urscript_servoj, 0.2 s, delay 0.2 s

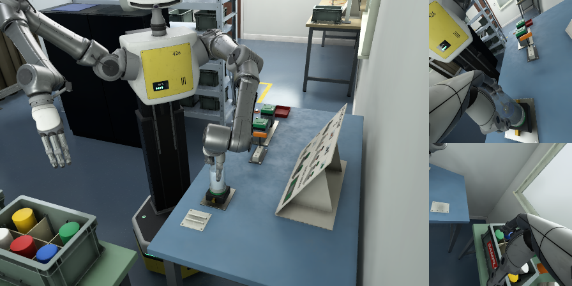R joints 12 136 -32 135 81 -20 52, 478 -477 288, 0 0 -100, 100 0 0, 104, tips 9 -10 133, 25 112 135, 7 113 135, -11 113 131. L joints 100 13 -123 47 -32 97 19, 593 -13 120, 0 -1 -100, 96 -28 0, 51, tips 13 -16 134, 26 -83 135, 6 -83 136, -11 -46 60. Torso joints 755. Base. Camera 1468 -425 841, -77 36 -53, 44 90 -4
servoj([0.2164, 2.3743, -0.5519, 2.3562, 1.4114, -0.3431, 0.9162]) # right
rq_move(0) # right
set_thumb([0.009, -0.010, 0.133]) # right
set_index([0.025, 0.112, 0.135]) # right
set_middle([0.007, 0.113, 0.135]) # right
set_ring([-0.011, 0.113, 0.131]) # right
servoj([1.7405, 0.2334, -2.1402, 0.8186, -0.5591, 1.6883, 0.3314]) # left
rq_move(129) # left
set_thumb([0.013, -0.016, 0.134]) # left
set_index([0.026, -0.083, 0.135]) # left
set_middle([0.006, -0.083, 0.136]) # left
set_ring([-0.011, -0.046, 0.060]) # left
set_torso([0.755])
set_base([0.000, 0.000, 0.0000])

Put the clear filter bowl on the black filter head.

servoj([0.2149, 2.3744, -0.5477, 2.3561, 1.4144, -0.3449, 0.9154]) # right
servoj([1.8300, 0.1565, -2.1534, 0.8876, -0.8471, 1.7049, -0.1534]) # left
rq_move(165) # left
set_thumb([0.015, -0.039, 0.130]) # left
set_index([0.024, -0.072, 0.133]) # left
set_middle([0.007, -0.072, 0.133]) # left
set_ring([-0.011, -0.046, 0.061]) # left
set_base([0.000, 0.000, 0.0002])
